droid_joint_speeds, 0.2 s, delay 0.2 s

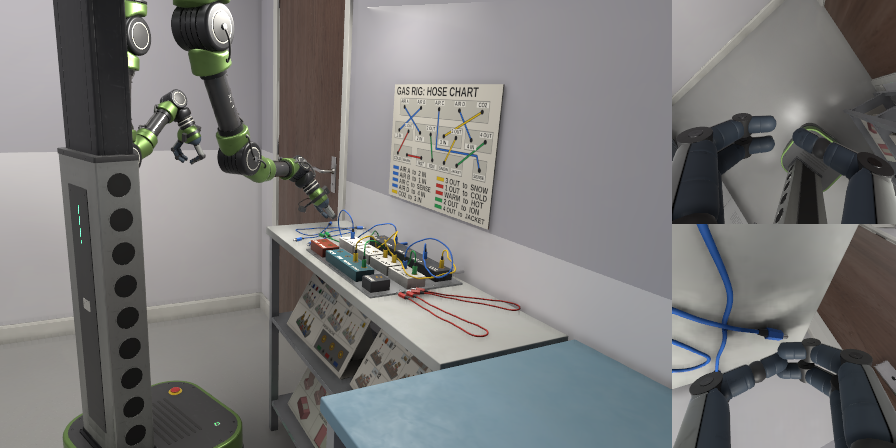R joints -18 18 67 -40 -74 -33, 681 -113 884, 66 10 -74, 18 94 29, 0, tips 0 -6 127, 12 3 127, -12 -1 129. L joints 26 -14 141 27 -109 100, 358 341 1059, 11 33 -94, 48 -84 -24, 16, tips 0 17 130, 12 -16 131, -12 -16 130. Torso joints 744. Base. Camera -699 -1442 1334, 71 66 -24, 69 -72 3

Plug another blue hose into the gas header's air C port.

[0.00, 0.01, -0.03, 0.00, 0.01, 0.00, 1.00, 0.000, 0.000, 0.000, 0.000, 0.000, 0.000, 0.000, -0.013, -0.001, -0.01, 0.01, -0.01, -0.01, 0.00, 0.01, 0.87, 0.000, 0.000, 0.000, 0.000, 0.000, 0.000, 0.000, 0.000, 0.000, 0.000, 0.000, 0.000, 0.00]
